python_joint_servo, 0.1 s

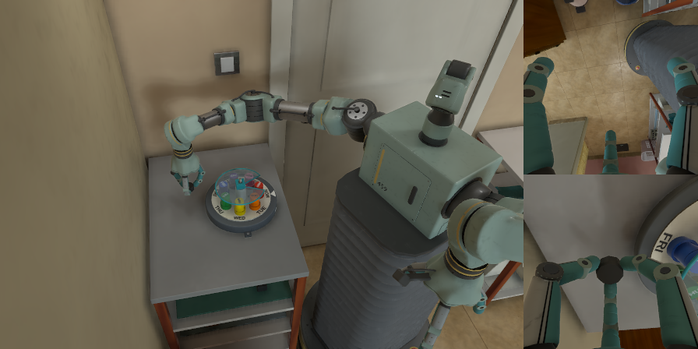R joints 60 63 -52 81 117 -122 -66, 493 -503 914, 1 0 -100, -50 87 -1, 30, tips 0 -24 145, 19 11 145, -20 11 145. L joints -14 130 42 115 -82 111 -81, 337 301 1220, 0 0 -100, 0 -100 0, 142, tips 0 82 147, 71 -41 147, -71 -41 147. Torso joints 370. Base. Camera 799 439 1930, -38 -60 -71, -85 53 0
right.servo_j([1.052, 1.098, -0.902, 1.407, 2.037, -2.125, -1.154])
right.gripper.move(0.030)
right.move_thumb(0.000, -0.024, 0.145)
right.move_index(0.019, 0.011, 0.145)
right.move_middle(-0.020, 0.011, 0.145)
left.servo_j([-0.245, 2.267, 0.729, 2.009, -1.430, 1.938, -1.406])
left.gripper.move(0.142)
left.move_thumb(0.000, 0.082, 0.147)
left.move_index(0.071, -0.041, 0.147)
left.move_middle(-0.071, -0.041, 0.147)
torso.move(0.370)
base.move(0.000, 0.000, 0.000)

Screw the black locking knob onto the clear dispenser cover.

right.servo_j([1.062, 1.203, -0.909, 1.647, 2.170, -2.186, -1.186])
right.gripper.move(0.015)
right.move_thumb(0.000, -0.014, 0.142)
right.move_index(0.006, 0.004, 0.140)
right.move_middle(-0.007, 0.004, 0.139)
